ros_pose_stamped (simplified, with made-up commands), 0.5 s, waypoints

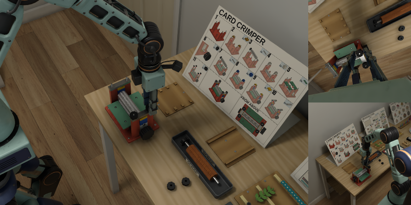R 475 -135 143, 1 0 -100, -20 -98 0, 33. Base. Camera 63 -766 1104, 35 51 -78, 83 -56 1
pose: {position: {x: 0.4754, y: -0.1348, z: 0.1430}, orientation: {x: -0.995, y: 0.098, z: -0.004, w: 0.000}}
gripper: {position: 0.0332}
base: {forward: 0.0000, left: 0.0000, turn_left: 0.000}

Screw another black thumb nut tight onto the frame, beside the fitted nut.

pose: {position: {x: 0.4753, y: -0.1349, z: 0.1427}, orientation: {x: -0.882, y: -0.471, z: -0.002, w: -0.001}}
base: {forward: 0.0001, left: -0.0001, turn_left: 0.000}
